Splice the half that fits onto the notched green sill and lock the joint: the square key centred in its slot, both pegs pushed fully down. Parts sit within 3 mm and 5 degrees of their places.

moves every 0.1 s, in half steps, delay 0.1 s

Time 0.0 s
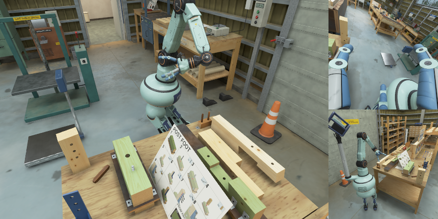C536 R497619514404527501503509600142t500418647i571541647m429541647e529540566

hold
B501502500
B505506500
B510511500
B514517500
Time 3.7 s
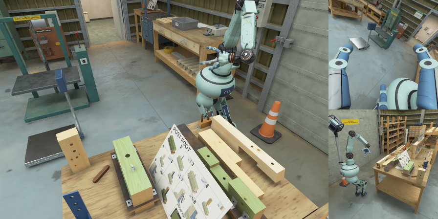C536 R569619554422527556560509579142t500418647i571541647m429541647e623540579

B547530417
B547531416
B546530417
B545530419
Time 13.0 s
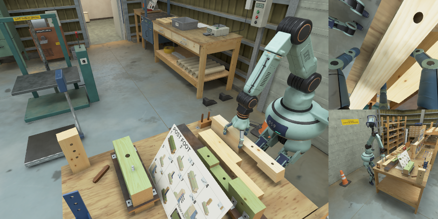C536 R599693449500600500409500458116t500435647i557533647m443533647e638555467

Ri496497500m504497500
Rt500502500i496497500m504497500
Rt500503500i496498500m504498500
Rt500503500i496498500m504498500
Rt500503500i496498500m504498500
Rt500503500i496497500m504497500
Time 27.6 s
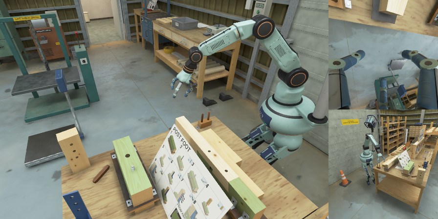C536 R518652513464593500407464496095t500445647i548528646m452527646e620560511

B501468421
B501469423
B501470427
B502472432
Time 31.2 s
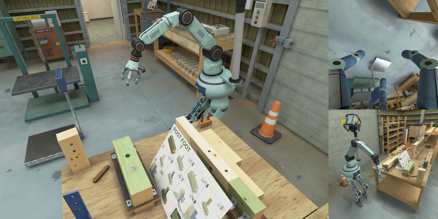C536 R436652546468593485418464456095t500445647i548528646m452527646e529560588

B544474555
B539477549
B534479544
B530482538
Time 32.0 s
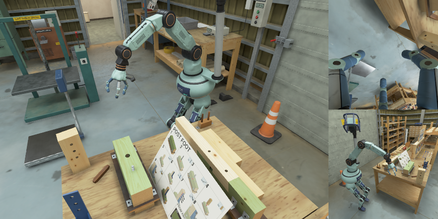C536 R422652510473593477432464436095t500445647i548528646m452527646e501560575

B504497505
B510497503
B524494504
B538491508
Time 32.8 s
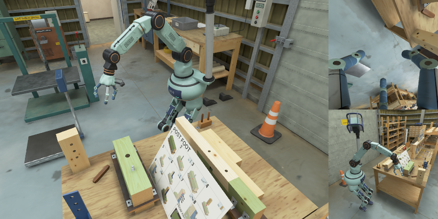C536 R407652493474593475435464433095t500445647i548528646m452527646e483560563

hold
hold
hold
hold
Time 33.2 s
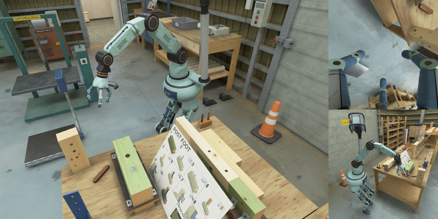C536 R402652489474593475436464432095t500445647i548528646m452527646e476560559

hold
hold
hold
hold
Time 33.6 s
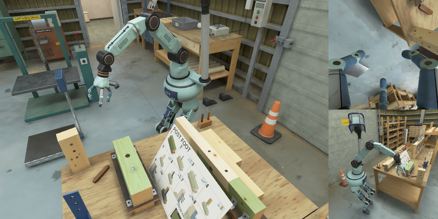C536 R402652489474593475436464432095t500445647i548528646m452527646e477560559

B502499501
B509498502
B519495504
B529493505
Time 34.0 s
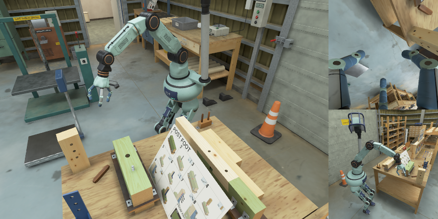C536 R402651488474593475436464432095t500445647i548528646m452527646e476560558

B537491507
B545489509
B551487511
B557485512
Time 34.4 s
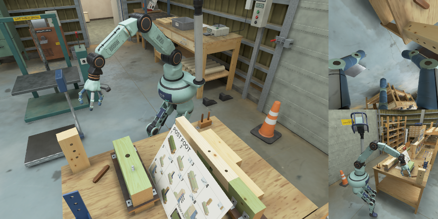C536 R390651478475593474438464430095t500445647i548528646m452527646e463560549

B561485512
B564484513
B565484513
B566484513
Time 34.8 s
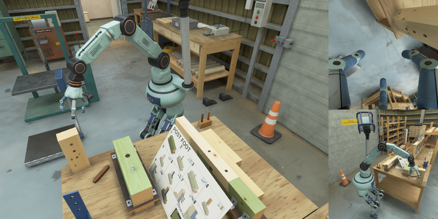C536 R371652459476593473441464428095t500445647i548528646m452527646e441560533

B566484513
B563484513
B559485513
B553487511
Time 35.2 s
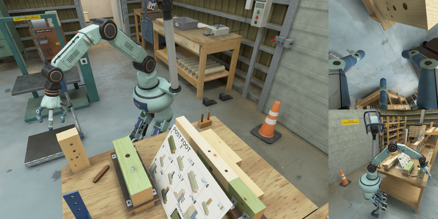C536 R351652438477593473443464426095t500445647i548528646m452527646e419560515

B547488510
B540490508
B532492506
B523494504
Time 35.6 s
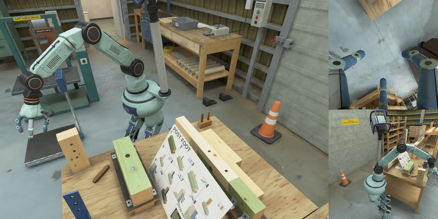C536 R338652422478593472446464424095t500445647i548528646m452527646e403560501

B514497503
hold
hold
hold
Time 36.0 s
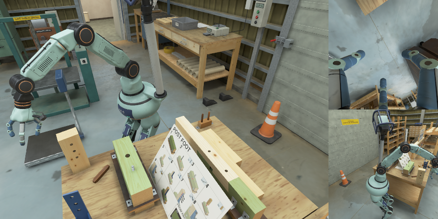C536 R333652416478593472446464424095t500445647i548528646m452527646e397560496

hold
hold
hold
hold
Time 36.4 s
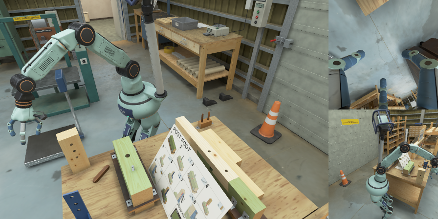C536 R334652417478593472446464424095t500445647i548528646m452527646e398560497

R514490497499508497500i497498500m503499500
R531478492496516492500t500510500i489494500m511494500
R552462487493526489500i489494500
R565452486492534486500t500510500i489494500m511494500
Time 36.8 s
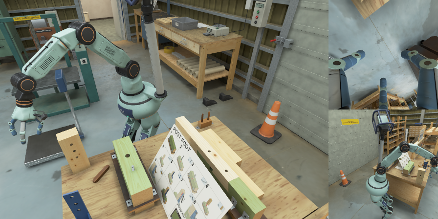C536 R337649416479593472441465427089t500447647i545526646m455526646e399558497

R577444482492540482500t500511500i490494500m510494500
R582446481492542480500t500512500i490494500m510494500
R587452479491544479500t500512500i490494500m510494500
R589458478491546479500t500502500i497498500m503498500
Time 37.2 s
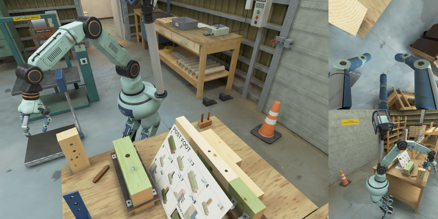C536 R353638412482594472419469450059t500462647i532519646m468519646e408553500

R594464477491550478500t500508498i490494497m510494497
R596474478491550478500t500503499i497498499m503498499
R596482476489552477500t500511497i489494496m511494496
R598490477490552475500t500501501i500500501m500500501
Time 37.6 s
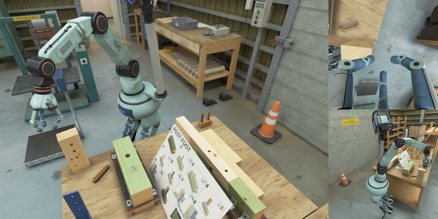C536 R373630407486595471403481485039t500470646i523513645m477513645e415549502

R598496477492552476500t500506499i492495498m508495498
R599502475494552476500t500496502i506503503m495503503
R594518477498550476500t500497501m495503502
R587536479505546476500
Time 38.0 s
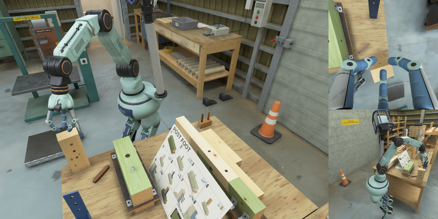C536 R395629402490595469403498524029t500475645i518511644m481511644e421547502

R559564484516532480500
R532588488526518482500
R512600492529506485500
R502604494531502486500
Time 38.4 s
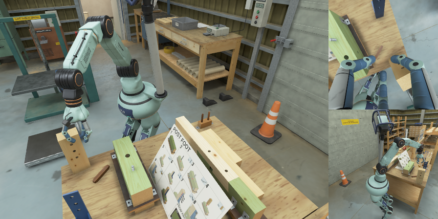C536 R409642399498598482413507549042t500471646i525514647m475514646e423554491

R501602498530500488500
R501604498530500488500
R501602496530500488500
R501602496530500488500
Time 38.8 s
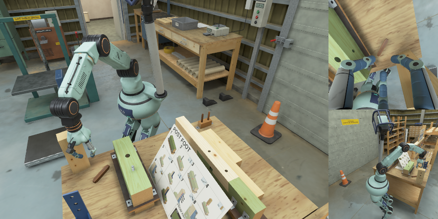C536 R410665399508600505414504551042t500471646i525514647m475514646e419571474

R501600496527500491500
R501592498522502491500
R500568500513502494500
R500544500505500498500
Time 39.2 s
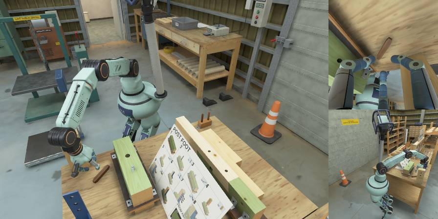C536 R410686398516595526414501552042t500471646i525514647m475514646e417596462

R502520501
hold
R500500500
hold
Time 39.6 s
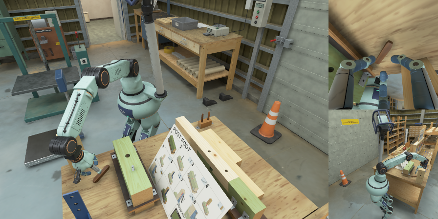C536 R410692398517594528414500552042t500471646i525514647m475514646e416601460

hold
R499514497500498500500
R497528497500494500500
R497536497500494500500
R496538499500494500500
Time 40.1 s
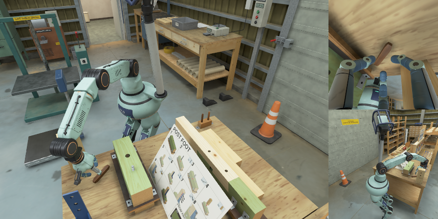C536 R410695398517595528413500550042t500471646i525514647m475514646e416604459

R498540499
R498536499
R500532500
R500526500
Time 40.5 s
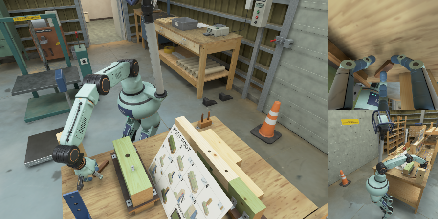C536 R409703398516594529412500548042t500471646i525514647m475514646e416610458

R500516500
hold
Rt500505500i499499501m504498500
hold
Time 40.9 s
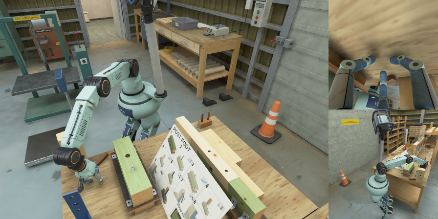C536 R409706397515595528412500548040t500471646i522514645m475514646e416612457

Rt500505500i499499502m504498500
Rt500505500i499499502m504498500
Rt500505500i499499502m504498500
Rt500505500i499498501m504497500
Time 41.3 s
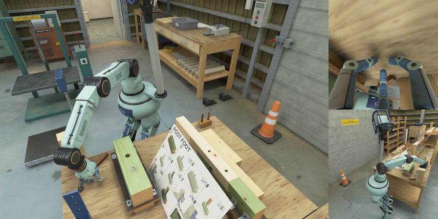C536 R409706397515595528412500548030t500477646i519512645m479512647e416612457

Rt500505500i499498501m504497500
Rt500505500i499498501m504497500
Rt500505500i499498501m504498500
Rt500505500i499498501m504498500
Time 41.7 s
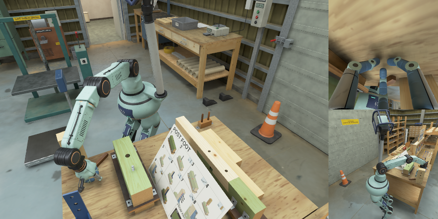C536 R409706398516595528412500548020t500483646i515510645m484509647e416612457

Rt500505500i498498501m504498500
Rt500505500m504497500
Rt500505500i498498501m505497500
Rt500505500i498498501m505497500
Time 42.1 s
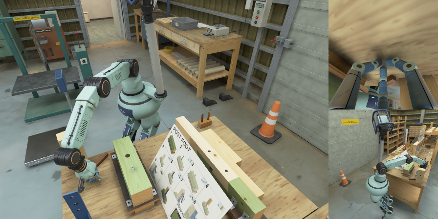C536 R409707398516595528412500548010t500490647i512507646m488507647e416612457

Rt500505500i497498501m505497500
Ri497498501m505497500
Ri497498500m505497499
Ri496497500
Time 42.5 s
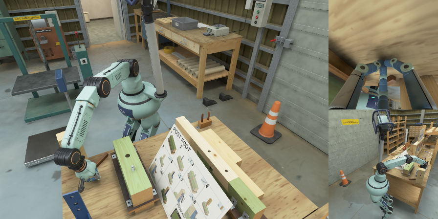C536 R409707398516595529412500548001t500494647i509505646m492505648e416612457

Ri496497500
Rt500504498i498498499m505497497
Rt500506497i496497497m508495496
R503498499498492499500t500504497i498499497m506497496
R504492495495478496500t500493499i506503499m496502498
